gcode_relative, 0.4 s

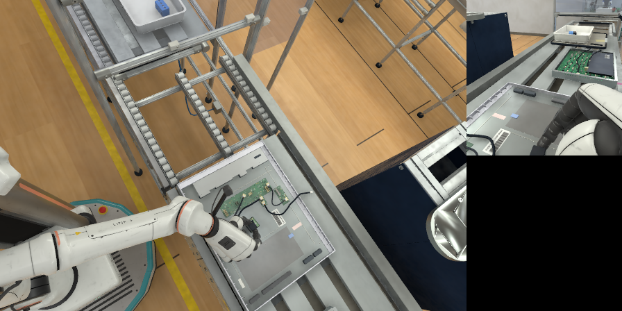R 260 637 79, -6 58 -81, 99 11 0, 6, tips 21 48 176, 22 86 177, 9 64 89, -14 61 80, -31 60 72. Camera 241 403 1000, -22 31 -92, 52 84 16

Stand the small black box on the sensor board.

G91 G1 X-1.1 Y2.5 Z-4.2 A0.0 B0.0 C0.0 S0.0
